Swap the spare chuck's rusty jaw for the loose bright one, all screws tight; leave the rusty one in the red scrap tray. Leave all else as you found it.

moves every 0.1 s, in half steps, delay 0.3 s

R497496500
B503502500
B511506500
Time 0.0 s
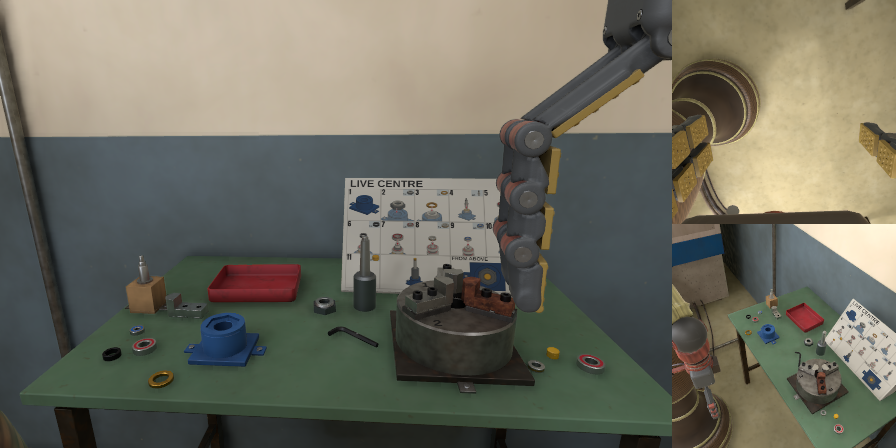C516 R542525293500600500597500477132e462390277

R496498501 B521511500
B530516500
B536519500
B538520500
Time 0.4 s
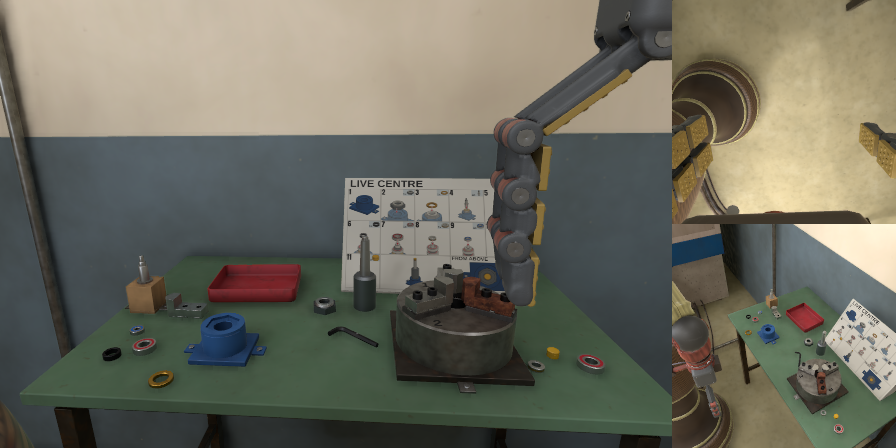C516 R541525297499600500597501477132e461390282

B536519500
B531516500
B523512500
B513507500
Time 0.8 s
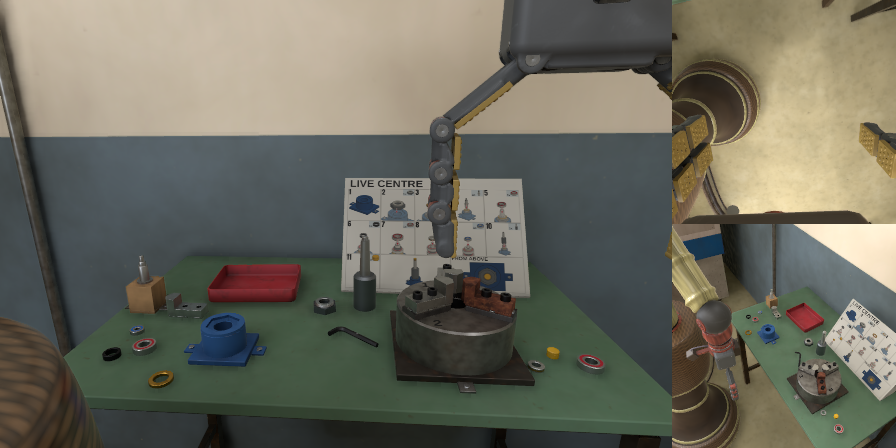C516 R536525318500600499597500477132e456390299

hold
hold
hold
hold
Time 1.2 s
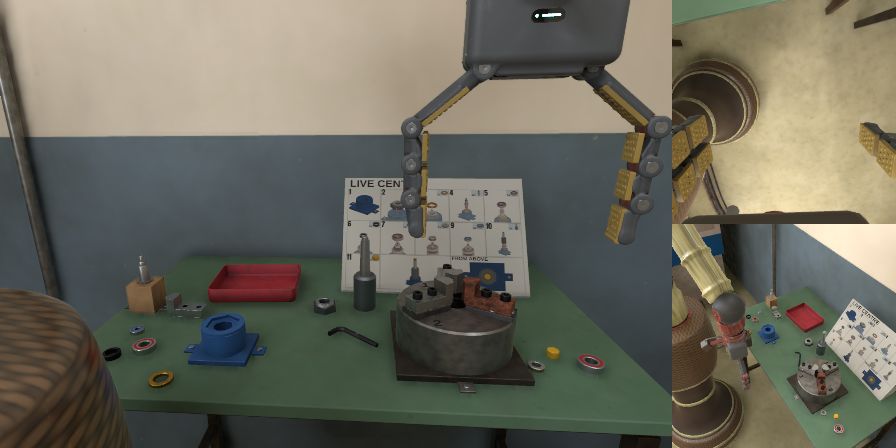C516 R534525323500600499597500477132e454390305

hold
hold
hold
hold
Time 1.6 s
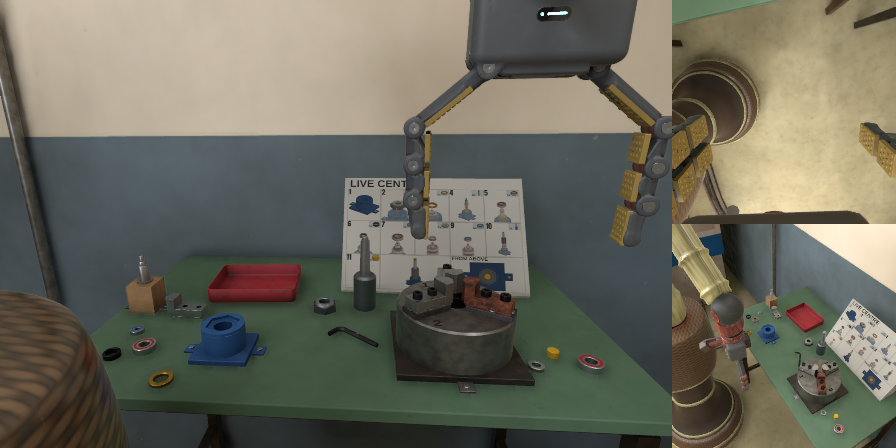C516 R535525322500600500597500477132e455390306

R494504512500502500460
R488514531500504500460
R481528559500514500460
R475538581500526500500
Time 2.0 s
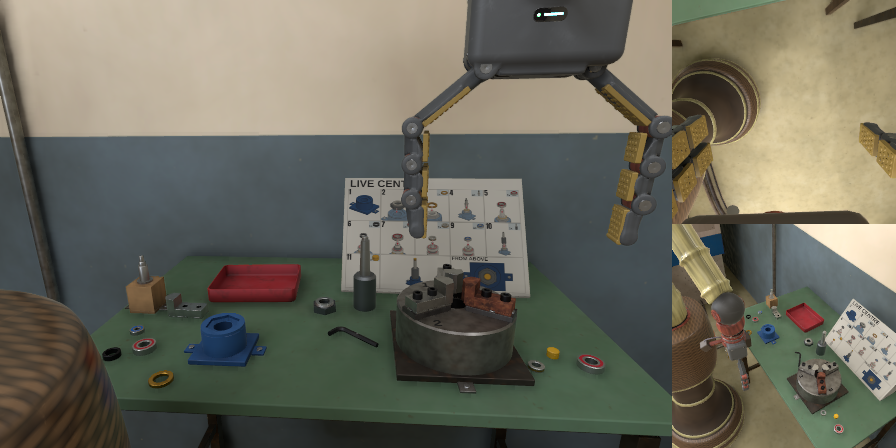C516 R534525323500600500597500477132e455390306

R472542593502542499500
R470544594502558499460
R469544593503568500460
R470544594503570500460
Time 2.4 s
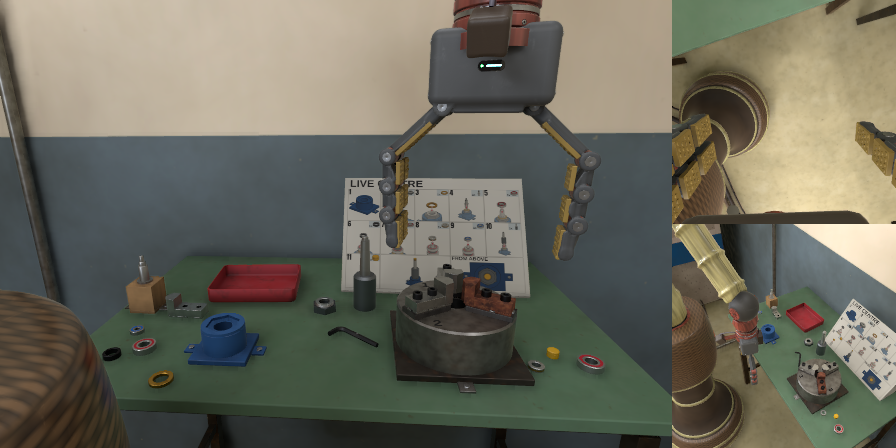C516 R530533340500600499591500458120e458393313

R473544595503572498460
R470546594502574499460
R470544597503574500460
R472544596504574499460
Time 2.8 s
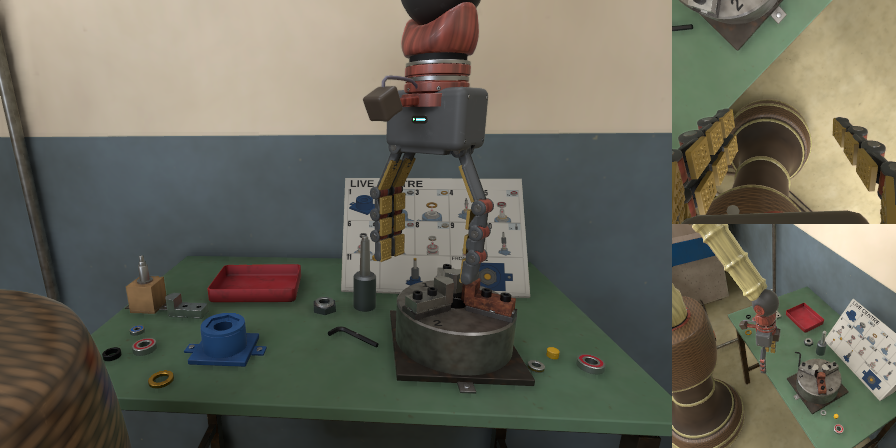C516 R524544360500600499558499419083e462398324

R473544595504572499465
R472544596503572500500
R472544596502574499500
R472546596502574499500
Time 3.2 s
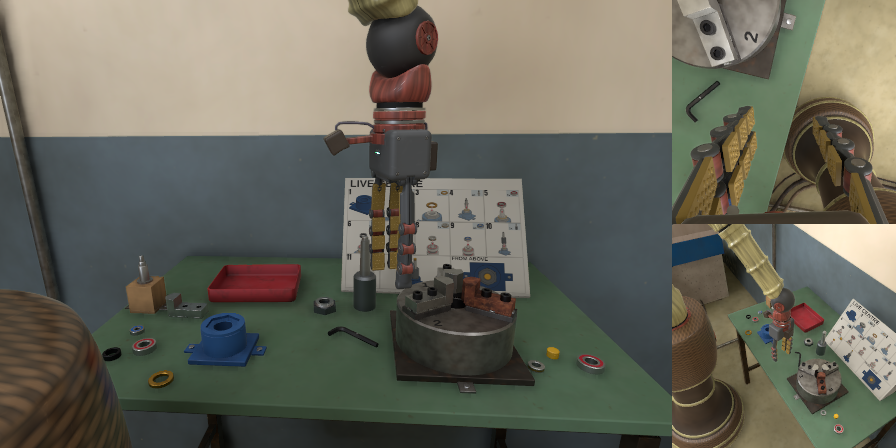C516 R519554381500600499508499400047e465406338

R471548591503572500500
R473550585504566499500
R481554564503552498500
R488556541502536499500
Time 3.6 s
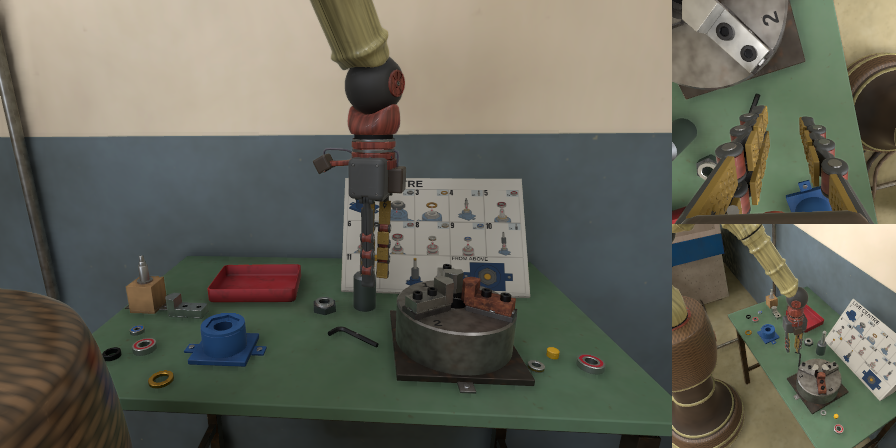C516 R513565401500600499455498411030e467415352

R494556522503520500500
R497556510503510500500
R497546502
R497532500
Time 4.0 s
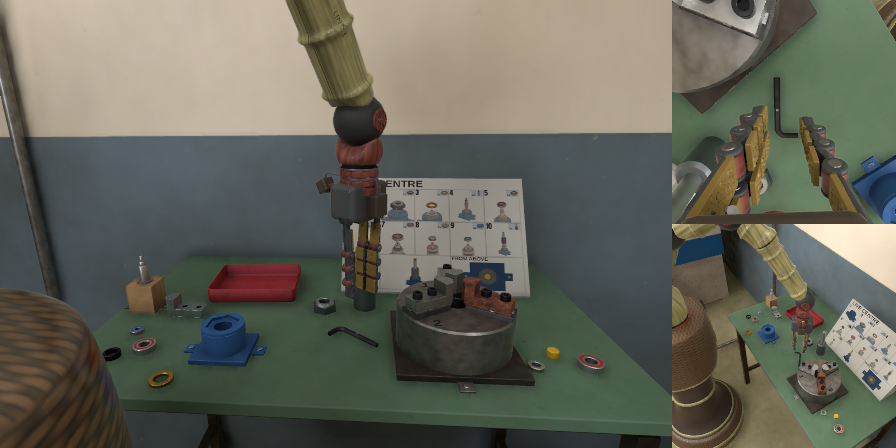C516 R510578412500600499432499427030e469425362

R497514500
R499502498502500499500
hold
hold
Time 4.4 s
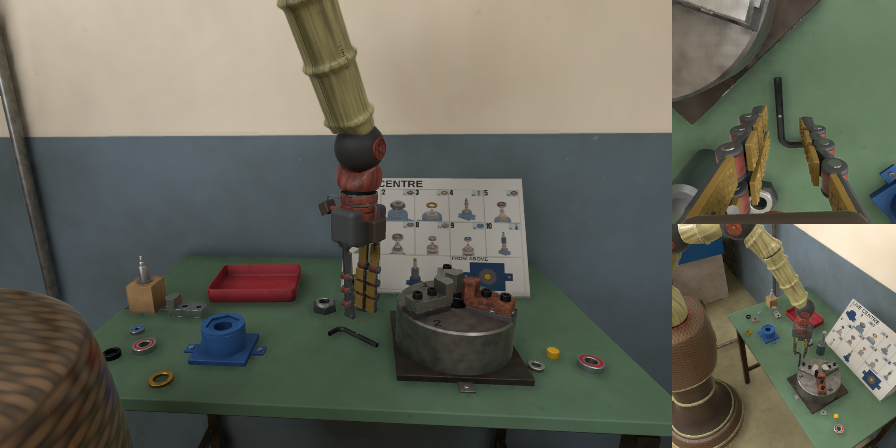C516 R510586412500600499431499428030e471431365

hold
hold
R496494498
R496492498
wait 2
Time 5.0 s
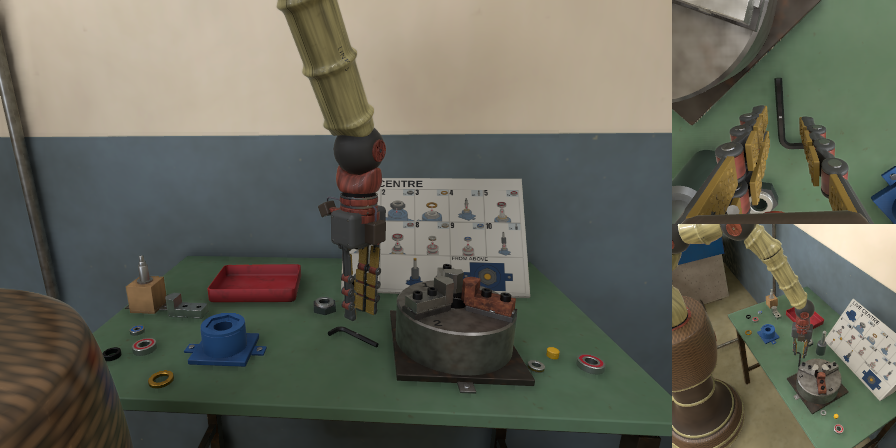C516 R510586412500600500430500428030e471431365

hold
R497514502500500500489
R496534508
R494552509
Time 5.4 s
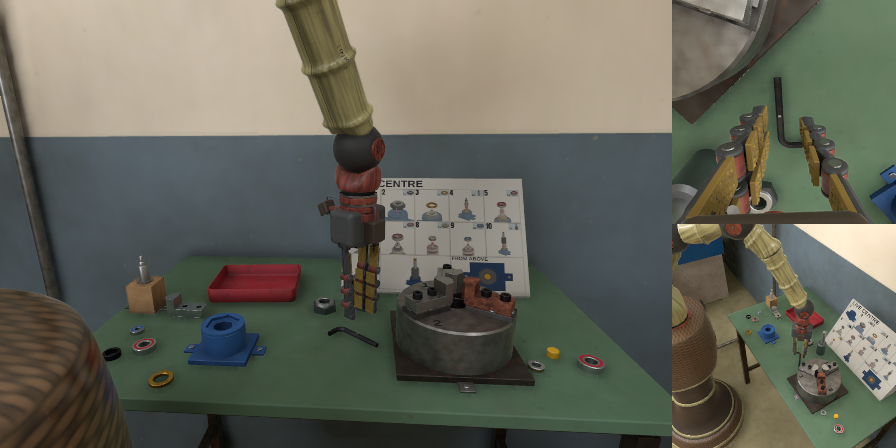C516 R510585412500600500430500428030e471430365

R496554508
R496544501
R498524497
R498506497
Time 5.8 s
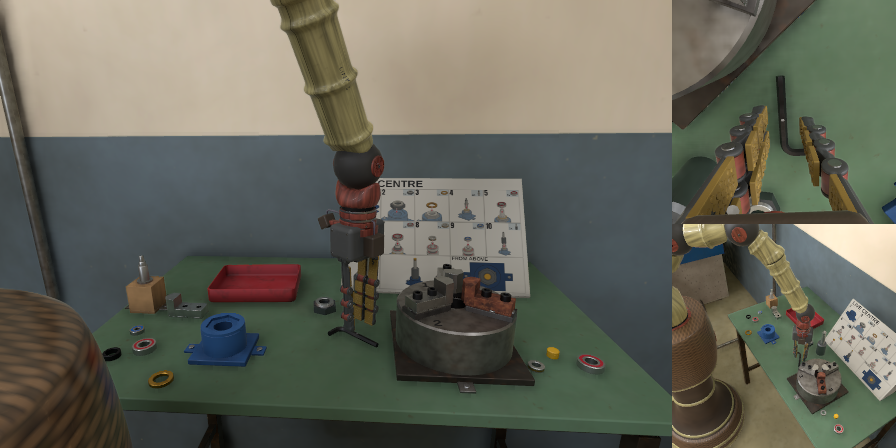C516 R509596414499600499430499428028e473438369

hold
R497498500500500500481
hold
R499498498
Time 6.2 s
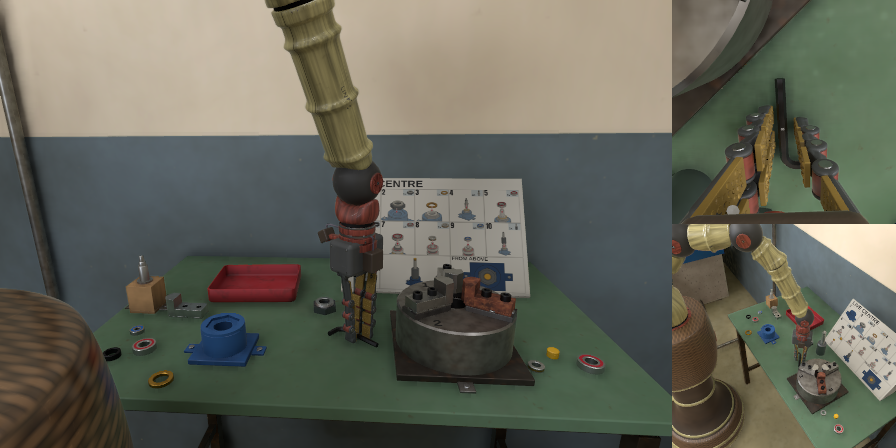C516 R509599414500600500430500428019e474441370

hold
hold
hold
hold
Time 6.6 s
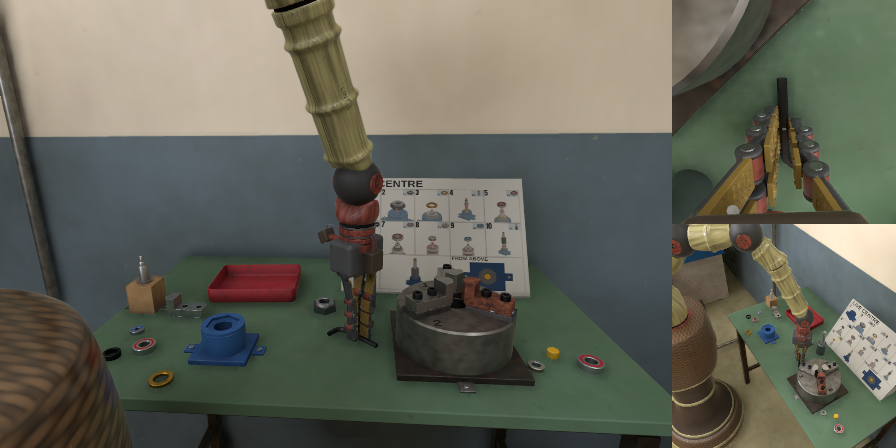C516 R509599414500600500431500428008e474441370

hold
hold
hold
R497480500
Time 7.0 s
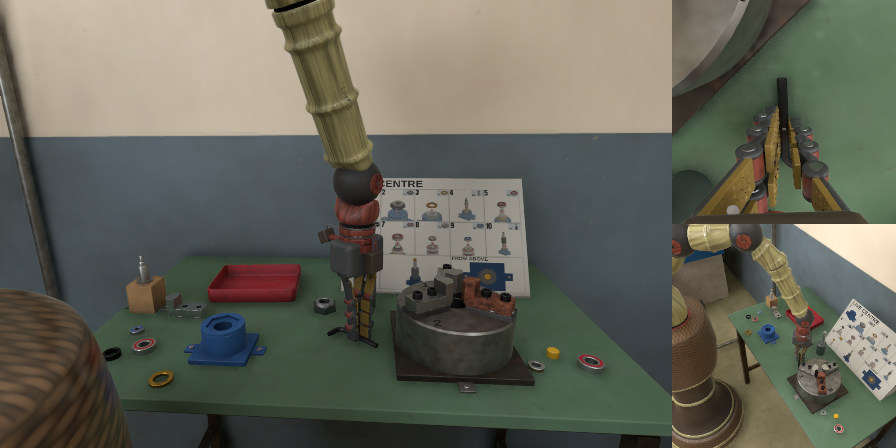C516 R509599414500600500430500428007e474441370

R497460500
R499432498500500503500
R499414498499498508500
R502404499499496518500
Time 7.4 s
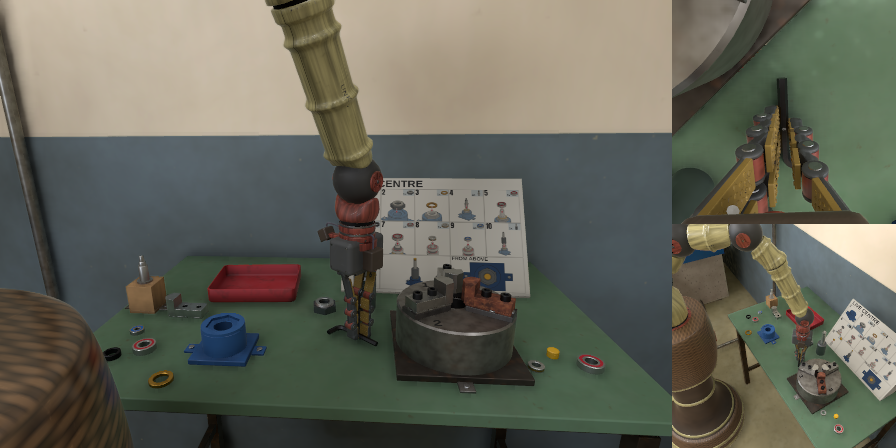C516 R509596414500600500430500428007e473438369

R502406499501494529500
R503406498508492541500
R505410496519490548500
R509420496530490547500
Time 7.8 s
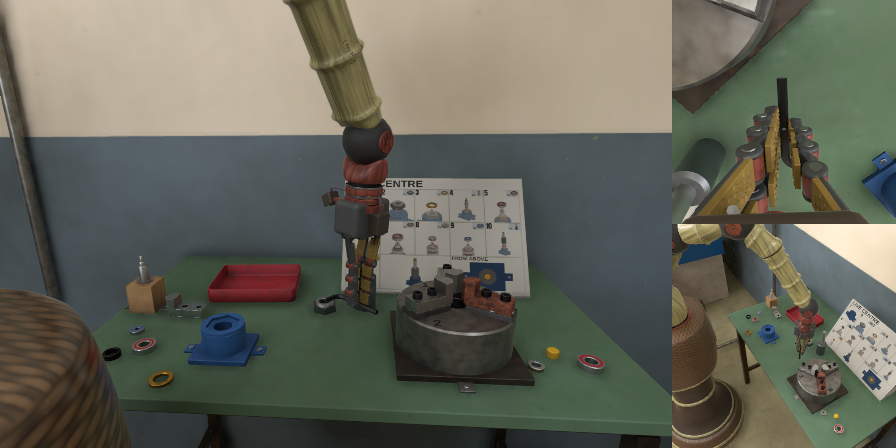C516 R509577414488599500433492426007e473428363

R514434492542494543500
R520446487551498535500
R531454485556500525500
R537464480559504516500
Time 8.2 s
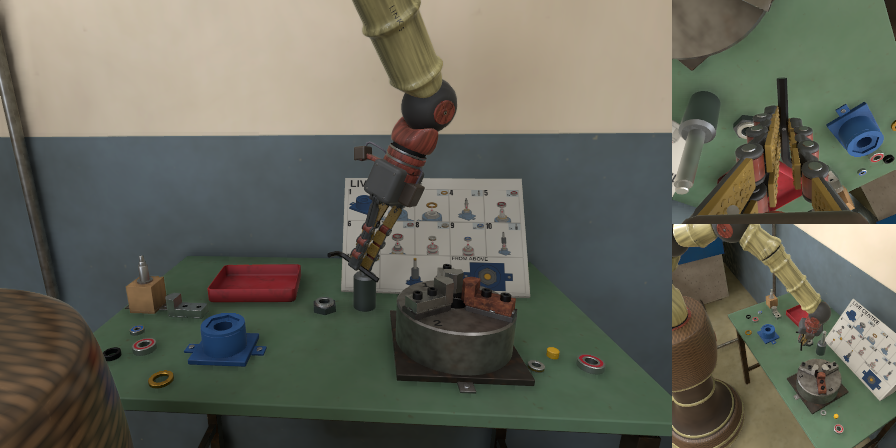C516 R511561413456588517442487420007e483427353

R543474478560510507500
R549480476560514497500
R553486473557518490500
R554492472553520481500
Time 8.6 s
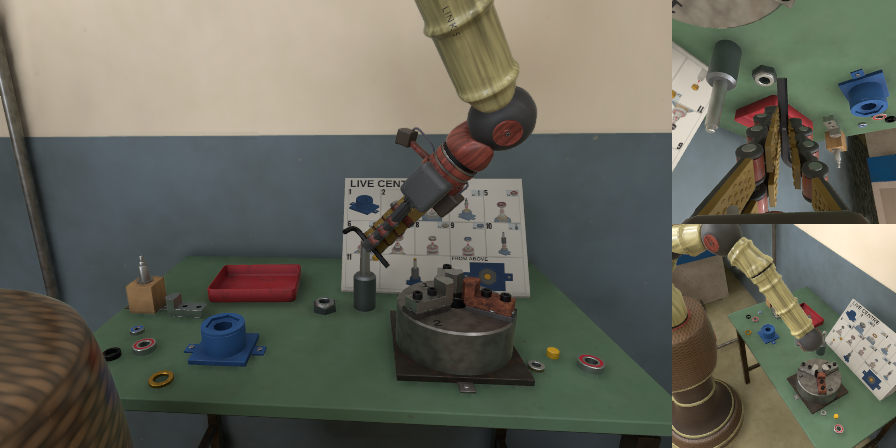C516 R519554410447568551440513421007e493430339

R555496474551524475500
R554498475546526471500
R549498476542528466500
R548498477536532461500
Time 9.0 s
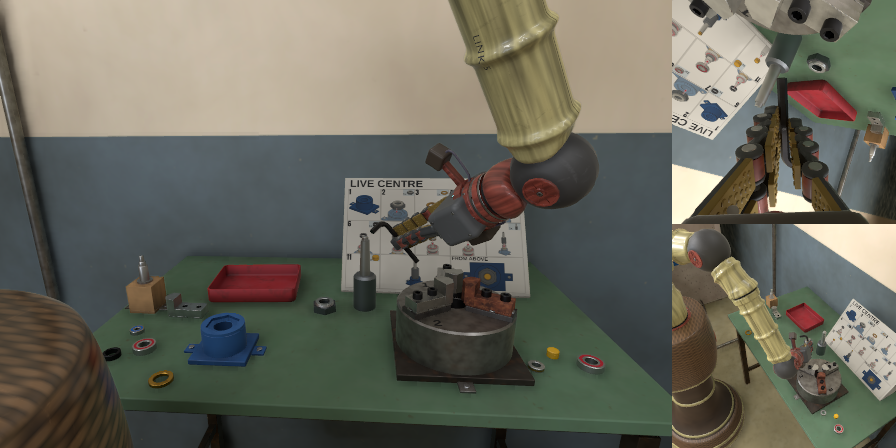C516 R531552405464546581434549443007e498435327

R546500478532534459500
R542500479525536457500
R540500480519538456500
R540500483514540455500
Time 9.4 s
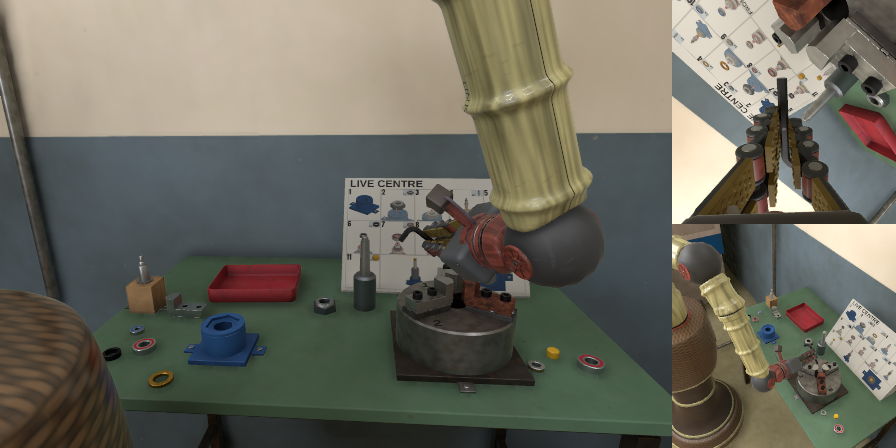C516 R542553400494527596443578474007e500441320

R541498482511540454500
R544498482507540455500
R550498480501540457500
R560498477497538462500
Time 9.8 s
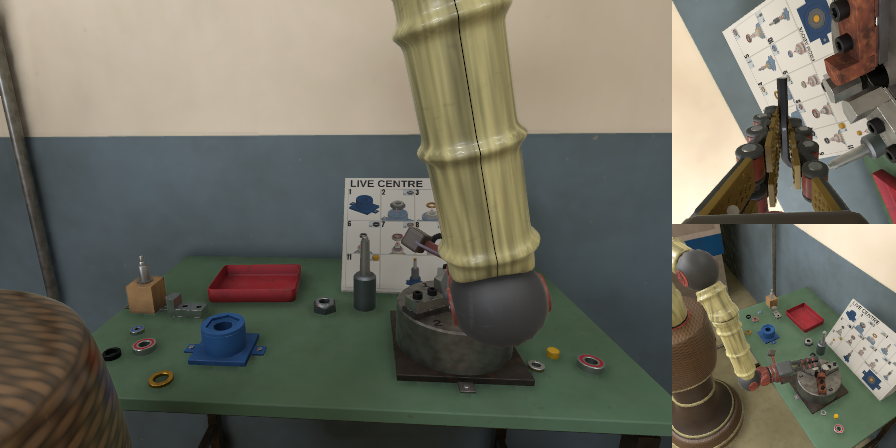C516 R551553396527512595468595497007e497446320

R564498475496534468500
R550502480497522480500
R532504486498510491500
R514502495
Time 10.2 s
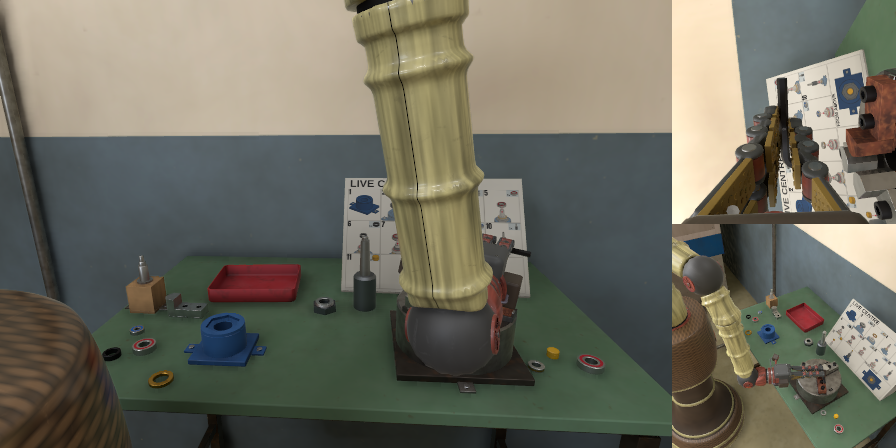C516 R564553392554502584496600501007e497452323

R502498499
hold
hold
hold
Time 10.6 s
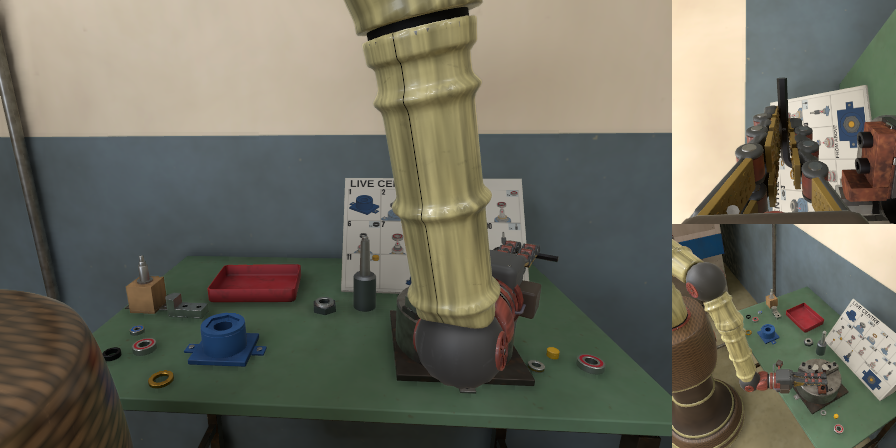C516 R569555390557500582499600500007e498455323

hold
R508506491
R518520487500502497500
R522532483
R518536484
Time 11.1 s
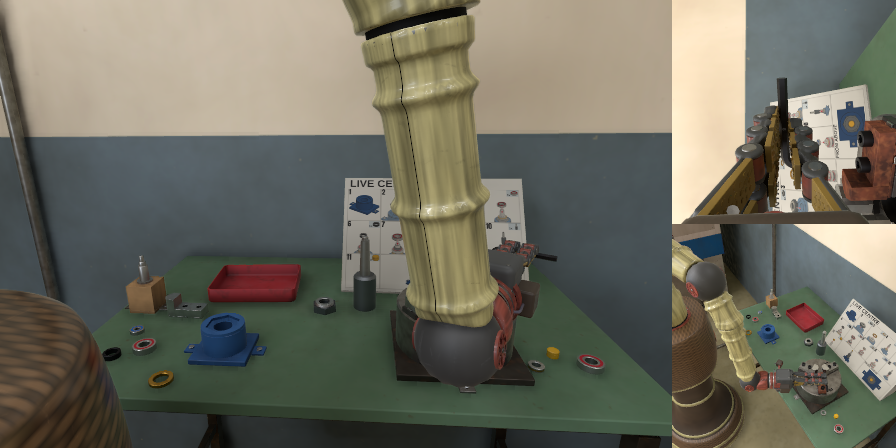C516 R570555390557500582499600500007e498456323

R510530487
R502522493
R499510498
hold
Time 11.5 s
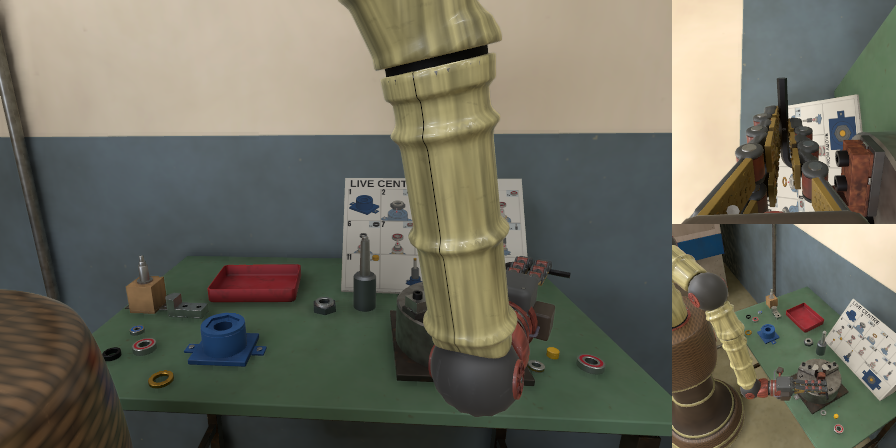C516 R574563387558500582501600500007e502464321

hold
hold
R499498498
R499500498499500498500
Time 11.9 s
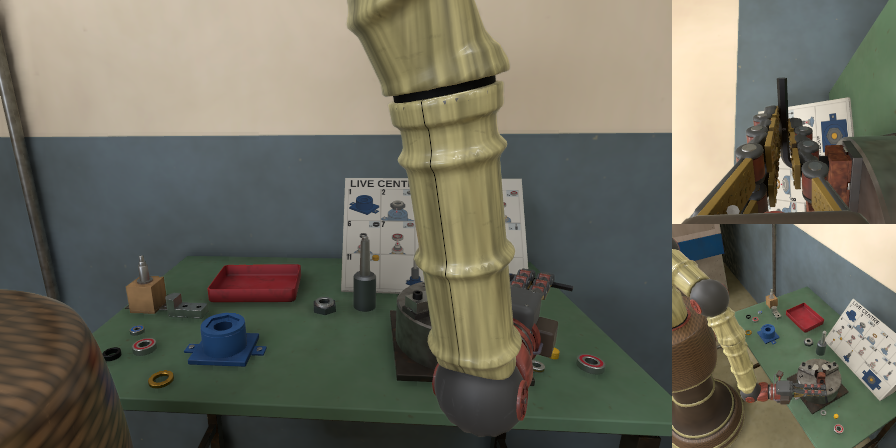C516 R574565387558500581500600500007e503466322

R500500500
R501500502
R498500501
R497500500
R496500498
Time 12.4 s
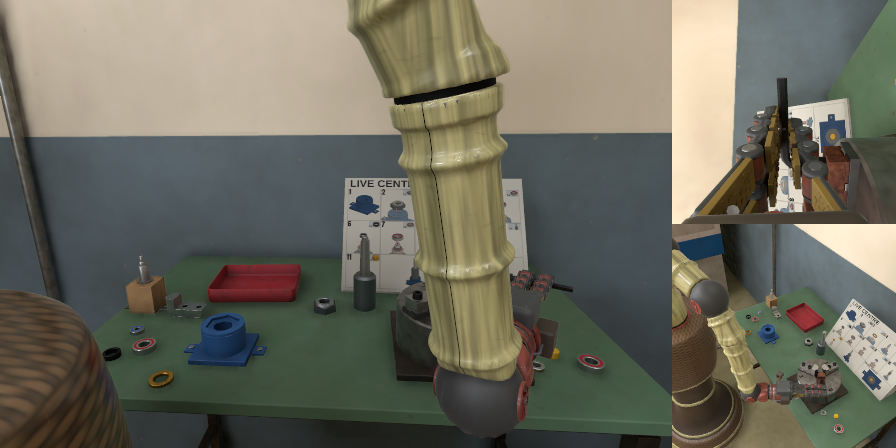C516 R574566387558500582501600499007e503466322

R496500495
R498498497500500500500
R500496497
R500494500
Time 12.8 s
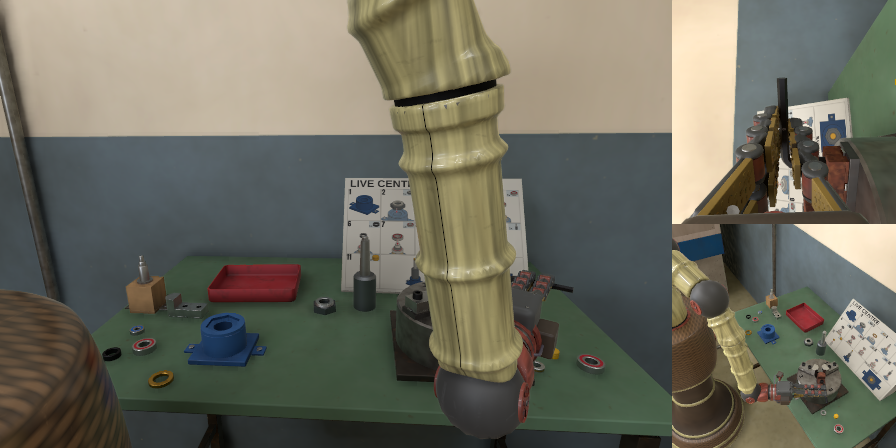C516 R574566387558500581501600499007e503467322

hold
R497496500
hold
hold
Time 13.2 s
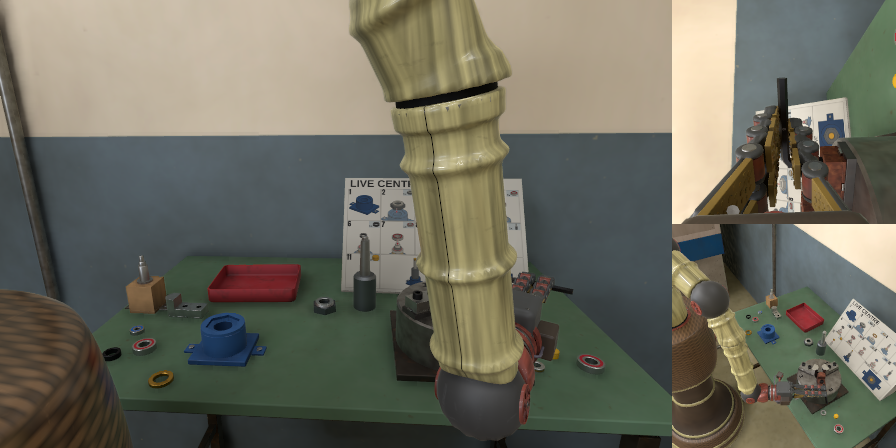C516 R574566387558500582500600499007e503467321

R499500498
R499502498
R499502498501500502500
R499500498504500505512
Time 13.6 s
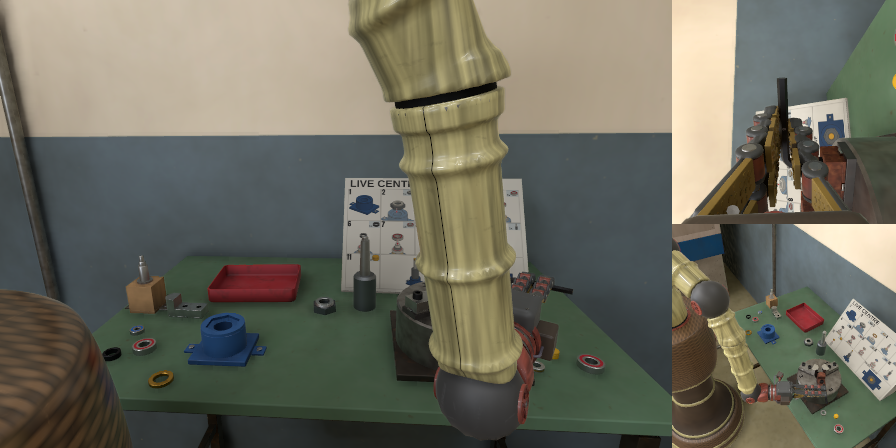C516 R574567387558500582501600499007e503467322

hold
hold
hold
hold
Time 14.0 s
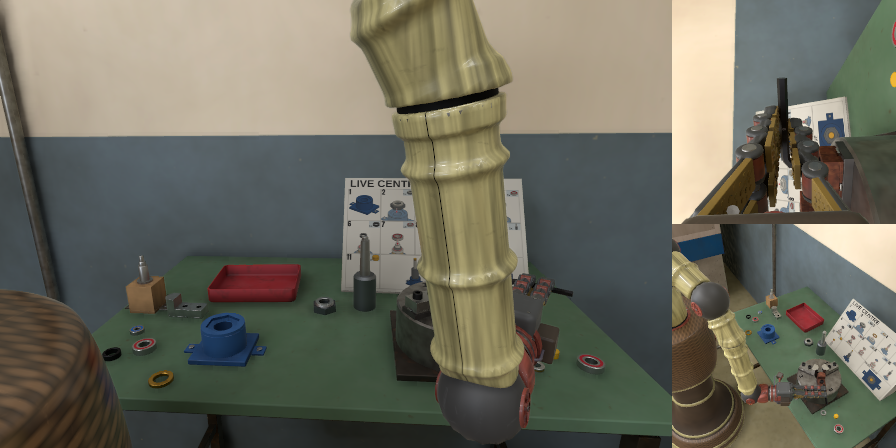C516 R575567387558500582498600502007e504468321

hold
hold
hold
R496496495
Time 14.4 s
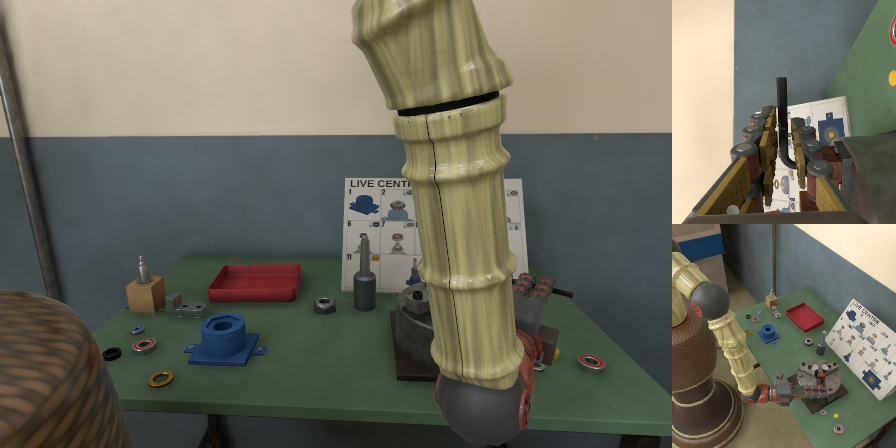C516 R575568387558500582498600501020e504468322

R490496487
R486496481497500502500
R487492482482500513500
R492490489467500522500
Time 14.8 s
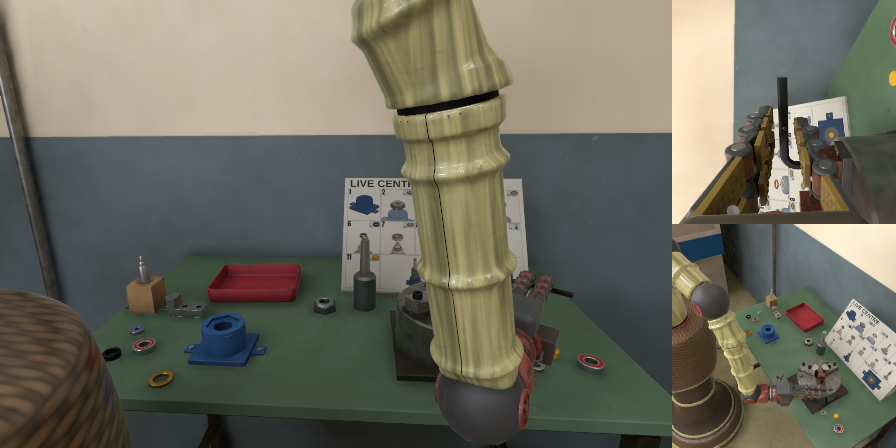C516 R574568386558500582498600501019e504468321

R495484494457500529500
R495488496454498532480
R497488500452498533500
R497492500452498533500
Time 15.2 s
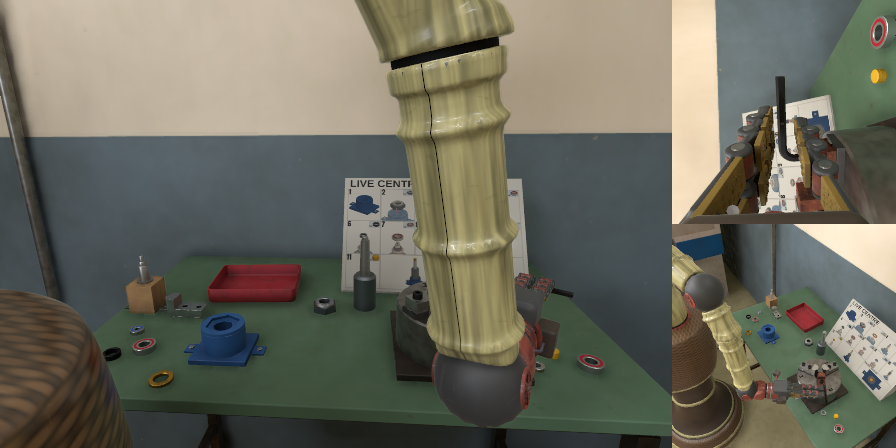C516 R572567383557520580487598485019e499451319

R498488501452500533500
R497490502454500532500
R497490500462500526500
R499494498470500520500
